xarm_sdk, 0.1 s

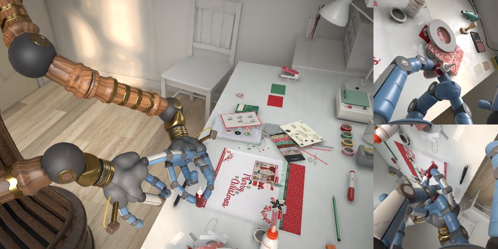R 781 -68 175, 48 56 -67, -77 64 -2, 2, tips 0 -12 178, 116 0 177, 0 10 178, -116 0 177. L 855 9 99, 56 -66 -50, 33 -37 87, 97, tips 0 142 158, 19 0 178, 0 26 113, -19 0 178. Camera 1026 -573 794, -27 76 -59, 94 34 0
right.set_servo_cartesian([781.2, -67.8, 175.4, -178.4, 47.7, -128.7])
right.set_gripper_position(11)
right.move_thumb(0.0, -11.6, 177.9)
right.move_index(115.6, 0.0, 176.5)
right.move_middle(0.1, 10.4, 178.2)
right.move_ring(-115.6, 0.0, 176.5)
left.set_servo_cartesian([855.4, 9.1, 98.8, 120.0, 0.4, 40.7])
left.set_gripper_position(420)
left.move_thumb(0.0, 141.8, 158.2)
left.move_index(19.1, -0.1, 178.3)
left.move_middle(0.0, 25.6, 113.1)
left.move_ring(-18.8, 0.1, 178.5)

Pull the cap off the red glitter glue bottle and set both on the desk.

right.set_servo_cartesian([780.4, -80.9, 148.7, -179.1, 45.8, -138.1])
right.set_gripper_position(0)
right.move_thumb(0.0, 1.2, 170.2)
right.move_index(115.4, 0.0, 176.6)
right.move_middle(0.0, -9.1, 165.4)
right.move_ring(-115.4, 0.0, 176.6)
left.set_servo_cartesian([895.5, 5.5, 94.2, 119.8, -0.1, 49.7])
left.set_gripper_position(419)
left.move_thumb(0.0, 141.7, 157.7)
left.move_index(6.1, 0.0, 171.3)
left.move_middle(0.0, 25.5, 113.2)
left.move_ring(-6.3, 0.0, 171.4)
